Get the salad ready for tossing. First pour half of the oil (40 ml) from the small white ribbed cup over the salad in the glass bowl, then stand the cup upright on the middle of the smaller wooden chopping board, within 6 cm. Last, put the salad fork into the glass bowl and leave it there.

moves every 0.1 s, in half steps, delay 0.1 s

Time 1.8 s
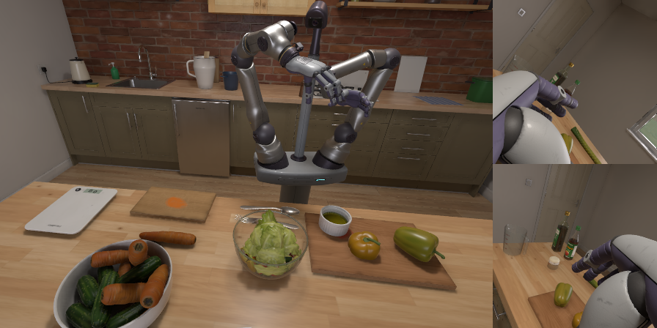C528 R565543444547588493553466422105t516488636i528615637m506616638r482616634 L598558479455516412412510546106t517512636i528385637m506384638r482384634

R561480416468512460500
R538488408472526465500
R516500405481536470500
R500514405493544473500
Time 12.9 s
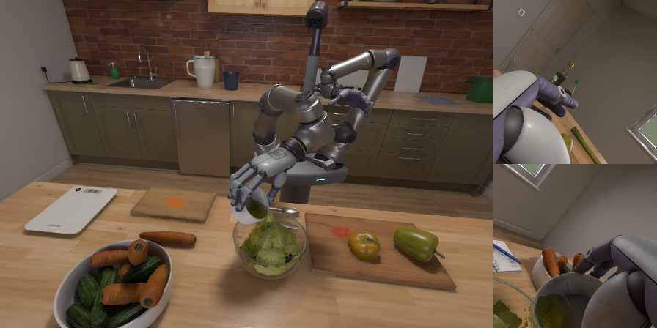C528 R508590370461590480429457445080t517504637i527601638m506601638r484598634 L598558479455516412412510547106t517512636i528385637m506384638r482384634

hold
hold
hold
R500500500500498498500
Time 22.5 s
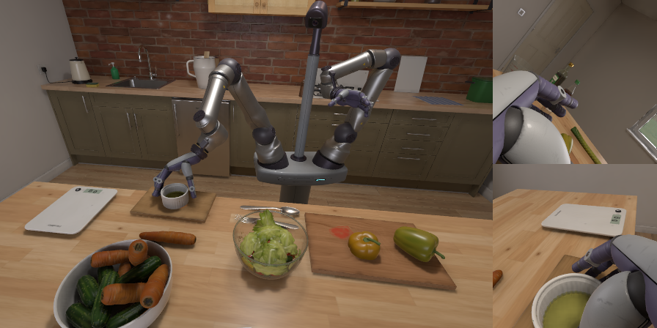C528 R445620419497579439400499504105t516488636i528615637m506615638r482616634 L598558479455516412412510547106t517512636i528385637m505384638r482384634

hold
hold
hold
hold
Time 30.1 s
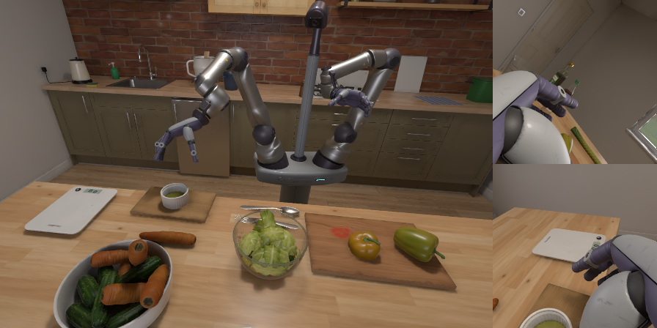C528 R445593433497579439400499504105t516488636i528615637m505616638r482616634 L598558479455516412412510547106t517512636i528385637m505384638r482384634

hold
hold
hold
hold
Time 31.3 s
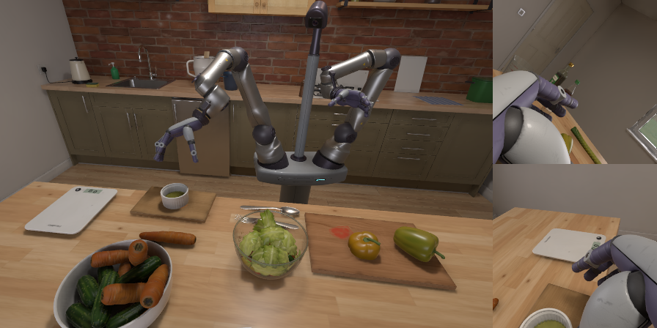C528 R445593433497579439400499504105t516488636i528615637m506616638r483614635 L598558479455516412412510547106t517512636i528385637m505384638r482384634

Rr505432461
Rr503454456
hold
hold
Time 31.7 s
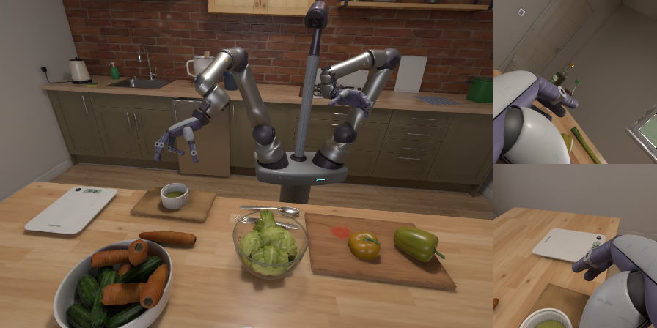C528 R445593433497579439400499504105t516488636i528615637m505616638r489537602 L598558479455516412412510547106t517512636i528385637m506384638r482384634

Rr500498496
hold
hold
hold
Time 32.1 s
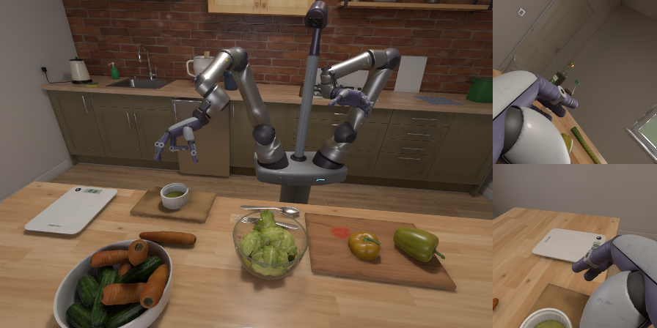C528 R445593433497579439400499504105t516488636i528615637m505616638r489531589 L598558479455516412412510547106t517512636i528385637m505384638r482384634

R508502497502496502500t500503501i499494501m500495500
R519504494505490507500t500509501i499489501m500490500
R534508488509484509500t500511501i499487500m500487500
R544510483511478511500t500513500i499489499m500487500
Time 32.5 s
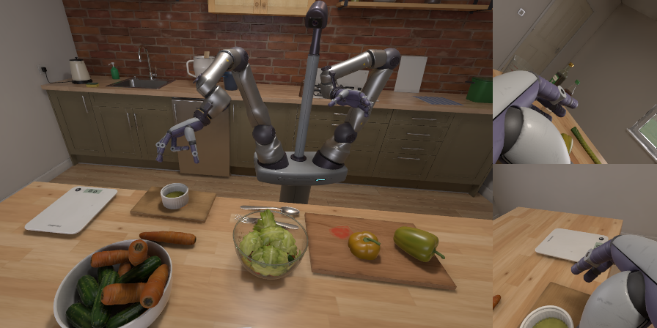C528 R447594432498581441400497500102t516491637i528609638m505611638r489531588 L598558479455516412412510546106t517512636i528385637m506384638r482384634

R554512480513474513500t500510499i499490499m500488500
R559514478515470514500t500511500i499488500m500488500
R561514478517470514500t500512500i499486500m500488500
R561514478514470516500t500513500i499487500m500488500
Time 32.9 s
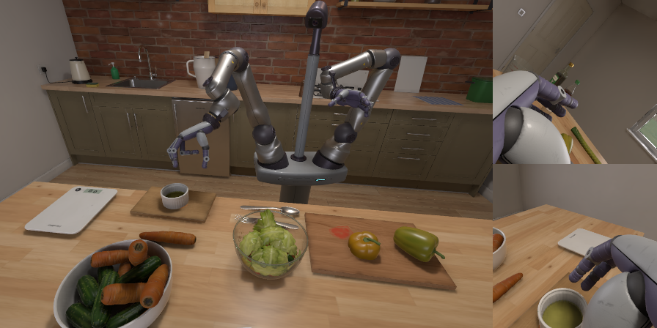C528 R459597428500586449403488480073t516506637i527595638m506596638r489531588 L598558479455516412412510546106t517512636i528385637m505384638r482384634

R563514477514470516500t500511500i499488500m500488500
R561514478517470514500t500510500i499488500m500488500
R561514478517470514500t500509500i499490500m500488500
R563514477514470516500t500509500i500496500m500495500
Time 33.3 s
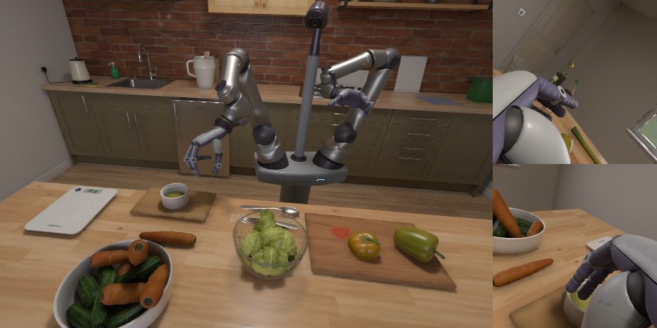C528 R474601423500592462413481454040t516521637i525577638m506579638r489531588 L598558479455516412412510546106t517512636i528385637m505384638r482384634

R563514477514470516500t500505500
R561514478515470514500t501506499i500496499m500496499r500500498
R561514478515470514500t500501500i500498500m500498500r500500499
R563514477514470516500t500504500
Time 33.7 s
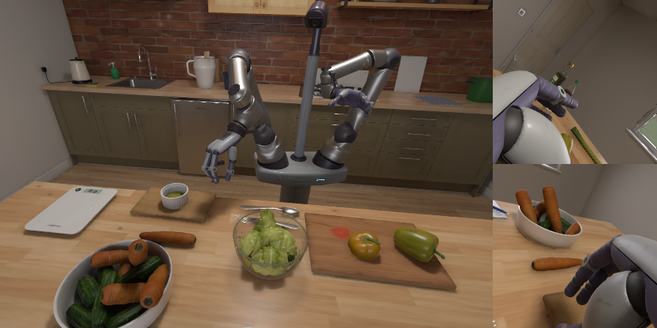C528 R487604418496596472428478434028t517529636i524573637m505573637r489531588 L598558479455516412412510546106t517512636i528385637m505384638r482384634

R563516477516470516500t501515497i500494499m500494498r500499497
R563514479515470514500t500501500i500501500m500499500r500500501
R565516479515470514500m500501500
R561514478515470514500
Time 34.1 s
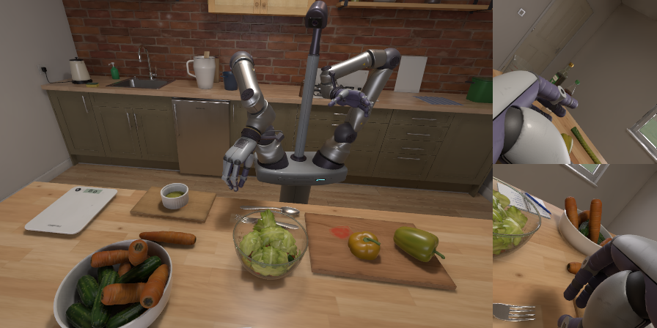C528 R499607414491598482446480419015t517537635i524569637m505569636r489530586 L598558479455516412412510546106t517512636i528385637m506384638r482384634

R561516478517470514500m500502501
R563514479514470516500
R560514480513472513500
R552512481513476511500
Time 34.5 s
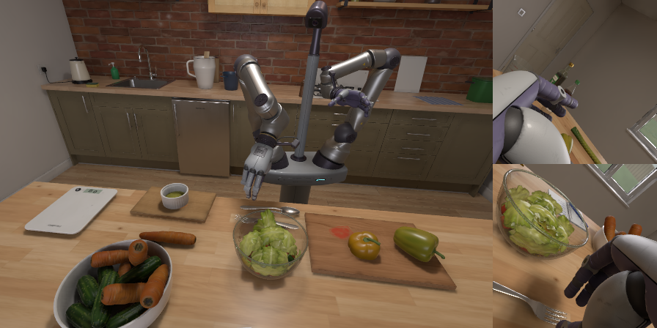C528 R512610409482598490468485407026t517530637i524573637m506573638r489531588 L598558479455516412412510546106t517512636i528385637m505384638r482384634

R538510486509482509500
R525508493506488505500
R512504497502494502500
hold
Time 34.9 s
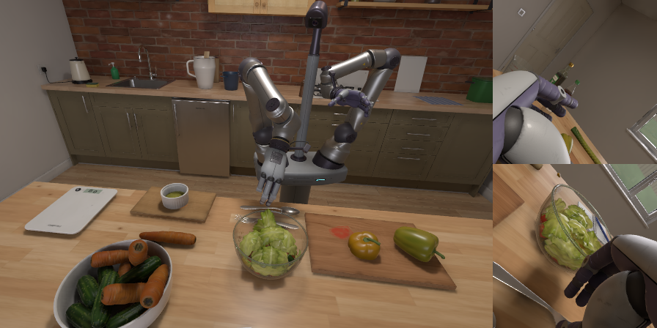C528 R521612406476597495483491402026t517530637i524573637m505573638r489531588 L598558479455516412412510546106t517512636i528385637m506384638r482384634

hold
hold
hold
hold
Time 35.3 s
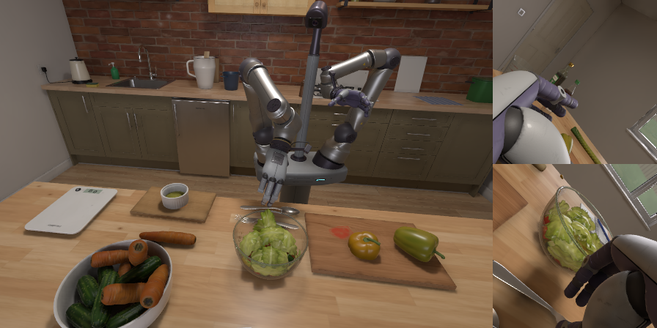C528 R522612406476597495483490402026t517530637i524573637m505573638r489531588 L598558479455516412412510547106t517512636i528385637m506384638r482384634

hold
hold
hold
hold
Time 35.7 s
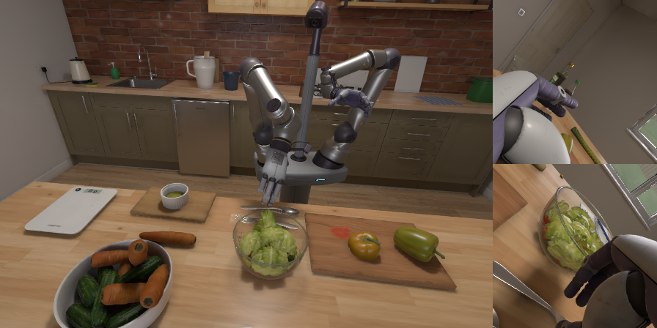C528 R521612406476597495483490402026t517530637i524573637m505573638r489531588 L598558479455516412412510547106t517512636i528385637m506384638r482384634

hold
hold
hold
hold
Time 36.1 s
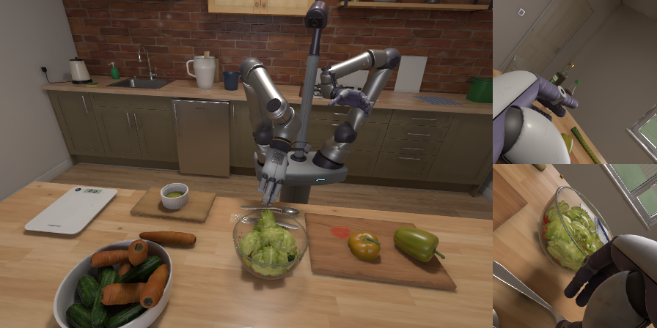C528 R521612406476597495483490402026t517530637i524573637m505573638r489531588 L598558479455516412412510547106t517512636i528385637m505384638r482384634

hold
hold
hold
hold
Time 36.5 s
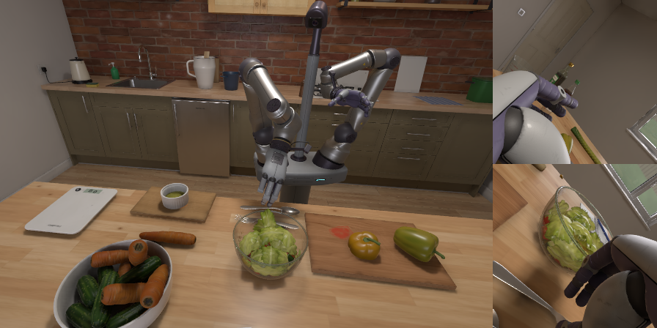C528 R521612406476597495483490402026t517530637i524573637m505573638r489531588 L598558479455516412412510547106t517512636i528385637m505384638r482384634

hold
hold
hold
hold
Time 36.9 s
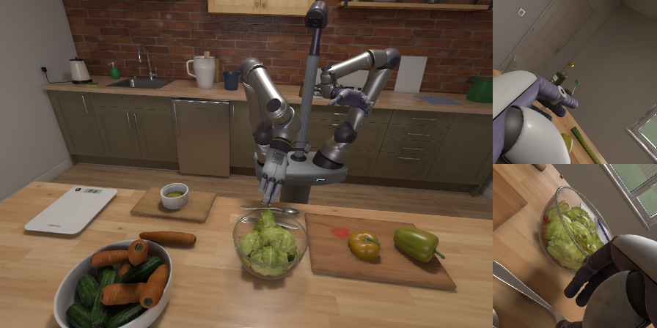C528 R521612406476597495483490402026t517530637i524573637m505573638r489531588 L598558479455516412412510547106t517512636i528385637m505384638r482384634

hold
hold
hold
hold
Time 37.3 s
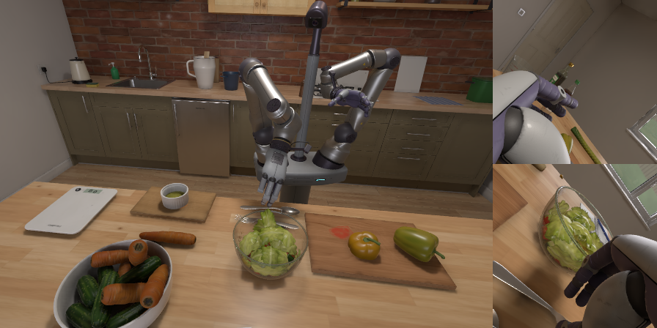C528 R521612406476597495483490402026t517530637i524573637m505573638r489531588 L598558479455516412412510547106t517512636i528385637m506384638r482384634

hold
hold
hold
hold
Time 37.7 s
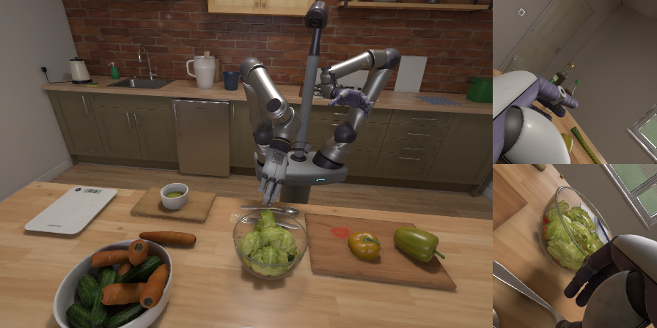C528 R521612406476597495483490402026t517530637i524573637m505573638r489531588 L598558479455516412412510547106t517512636i528385637m506384638r482384634

R500510496
R499522492
R498536486
R496544483
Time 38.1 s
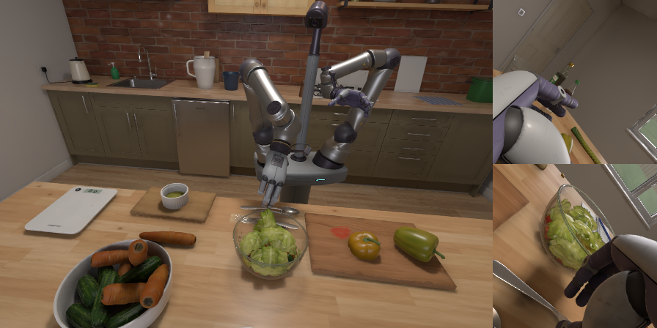C528 R521616405476597495483491402026t517530637i524573637m505573638r489531588 L598558479455516412412510546106t517512636i528385637m505384638r482384634

R498544484
R498536484
R498528486
R499520490
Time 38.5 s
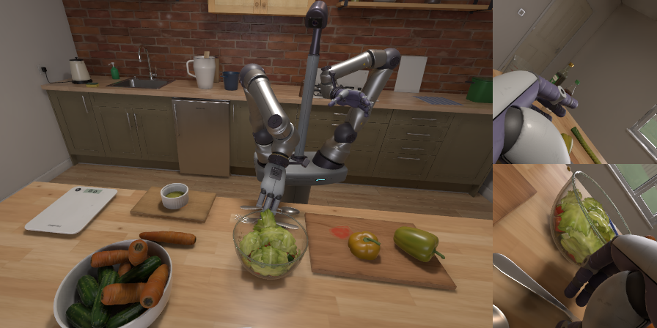C528 R521624401476597495483491402026t517530637i524573637m506573638r489531588 L598558479455516412412510546106t517512636i528385637m505384638r482384634

R499510494500500500500
hold
hold
R502500500
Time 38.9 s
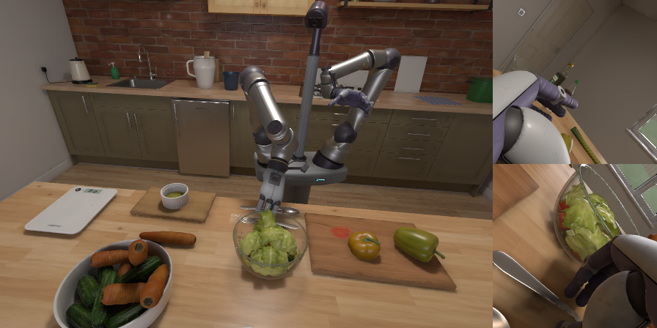C528 R520627400476597495483491402026t517530637i524573637m505573638r489531588 L598558479455516412412510547106t517512636i528385637m506384638r482384634

hold
hold
hold
hold
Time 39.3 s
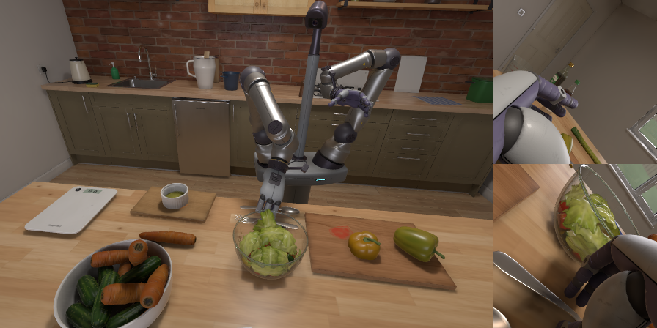C528 R520627400476597495483491402026t517530637i524573637m505572638r489531588 L598558479455516412412510546106t517512636i528385637m506384638r482384634

hold
R500504500
R500508500
R500510500
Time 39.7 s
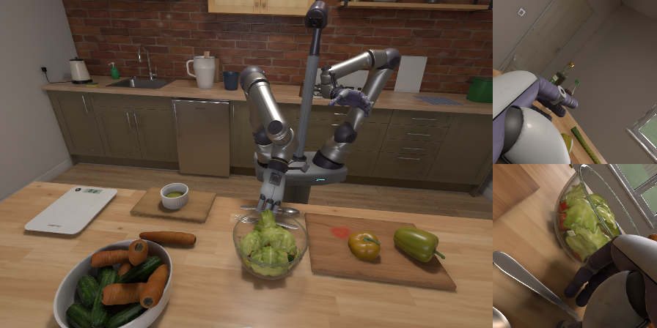C528 R521627400476597495483491402026t517530637i524573637m505572638r489531588 L598558479455516412412510547106t517512636i528385637m506384638r482384634

R500510500
R500500500
hold
hold
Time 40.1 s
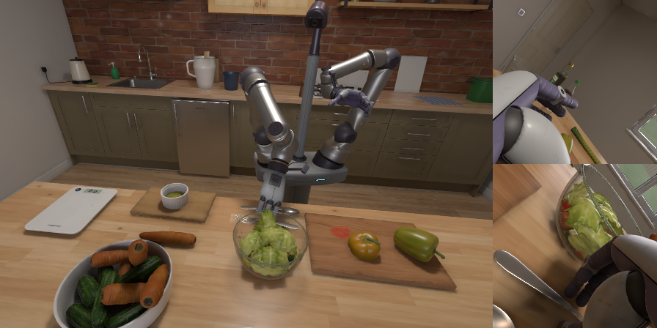C528 R521627400476597495483491402026t516530636i524573637m506572638r489531588 L598558479455516412412510547106t517512636i528385637m505384638r482384634

hold
hold
hold
hold
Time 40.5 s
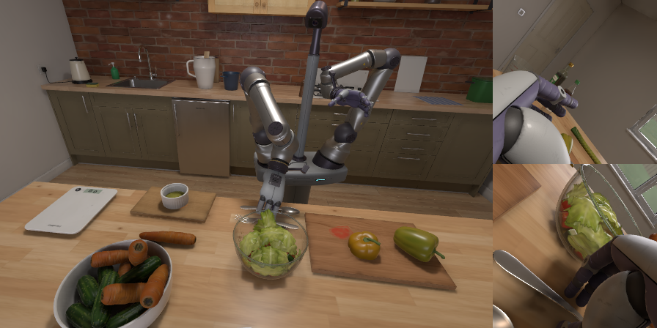C528 R521627400476597495483491402026t516530637i524573637m506572638r489531588 L598558479455516412412510547106t517512636i528385637m506384638r482384634

hold
Rt500500501
Rt500501501m500499500
Rt500505500i500497500m500495500
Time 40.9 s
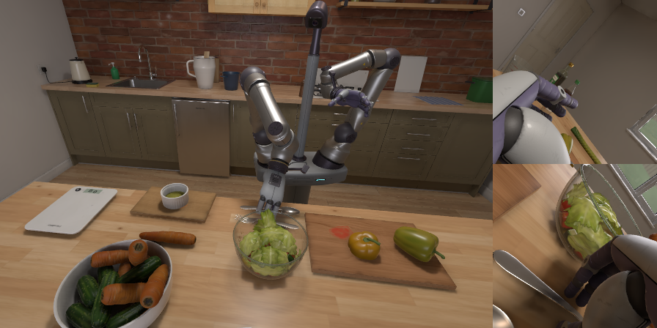C528 R521627400476597495483491402026t516530637i524573637m506572638r489531588 L598558479455516412412510547106t517512636i528385637m505384638r482384634

Rt500506500
Rt500507500i500496501m500495500
Rt500505500i500496501m500495500
Rt500506500i500496500m500495500
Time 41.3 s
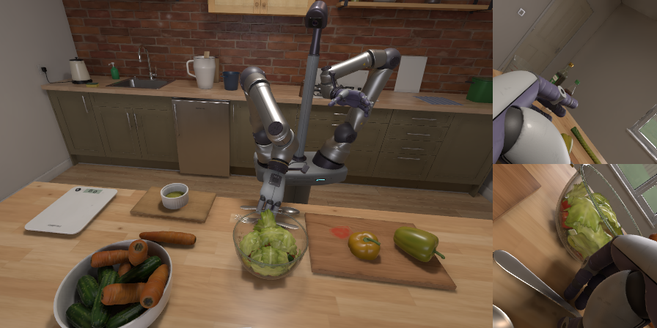C528 R521627400476597495483491402017t516535637i524570638m505568638r489531588 L598558479455516412412510547106t517512636i528385637m506384638r482384634

Rt500506500i499494500m500495500
Rt500506500i499493500m500495500
Rt500506500m500495500
Rt500501499i499494499m500500499
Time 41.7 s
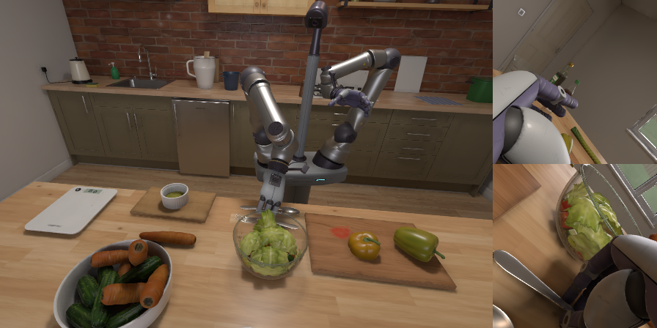C528 R521627400476597495483491402006t516541638i524564638m505562638r489531588 L598558479455516412412510547106t517512636i528385637m506384638r482384634

Rt501507497i500496498m500497498r500500499
Rt502515494i499493497m500494496r500499495
Rt503522492i499492496m500490495
Ri499490497r500499495
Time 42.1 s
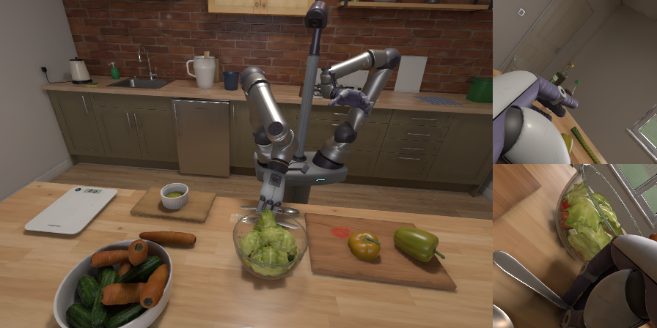C528 R521628400476597495483491402003t516542637i523562638m505561638r489530586 L598558479455516412412510547106t517512636i528385637m506384638r482384634

Rt502519493i499490496m500491496r500499495
Ri499489496r500499495
Rt501518493r500499495
Rr500499495
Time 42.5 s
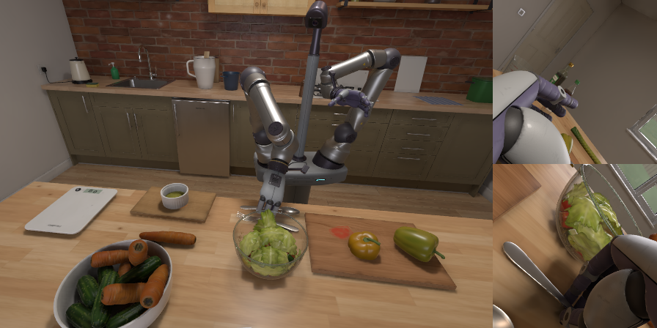C528 R521628400476597495483491402000t517549635i523559637m506557636r489529579 L598558479455516412412510547106t517512636i528385637m506384638r482384634

Rr500499495
Rr500499495
Rr500500495
Rr500500496
